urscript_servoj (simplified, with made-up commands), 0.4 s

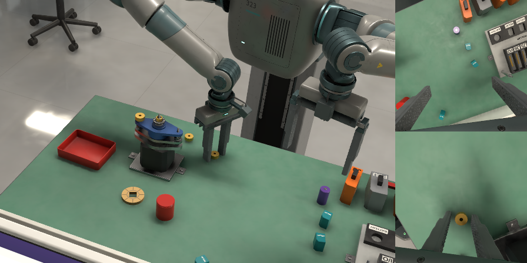R joints 110 4 -117 113 -80 60 31, 458 56 16, 0 0 -100, 94 -34 0, 42. L joints 119 54 -98 96 108 -103 43, 582 372 265, 0 0 -100, 0 100 0, 128. Torso joints 614. Camera 1545 633 1051, -68 -40 -62, -56 83 8
right: servoj([1.9120, 0.0717, -2.0361, 1.9683, -1.3984, 1.0450, 0.5483])
right: rq_move(172)
left: servoj([2.0734, 0.9439, -1.7151, 1.6712, 1.8875, -1.7960, 0.7432])
left: rq_move(0)
set_torso([0.614])

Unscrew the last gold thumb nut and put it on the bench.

right: servoj([2.0122, 0.1064, -1.9771, 1.9692, -1.2713, 1.0978, 0.7228])
left: servoj([2.0735, 0.9438, -1.7150, 1.6722, 1.8875, -1.7959, 0.7441])
